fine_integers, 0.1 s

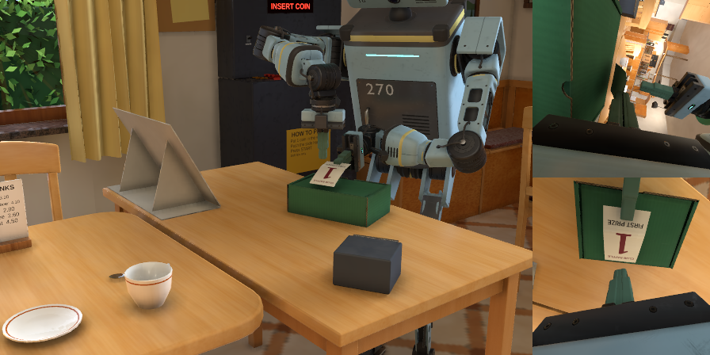R 540 -47 181, 0 1 -100, -29 96 1, 0. L 444 -44 136, 98 -5 -18, 18 -1 98, 0. Base. Camera 1976 642 541, -83 -50 -26, -52 86 -1
53951,-4710,18123,-4680,31054,97,0,44356,-4360,13559,13664,13022,10859,29,0,0,0

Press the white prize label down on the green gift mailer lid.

52812,-4759,16123,-4668,31057,112,41,44081,-4449,11811,13937,13360,10571,334,-14,27,-4
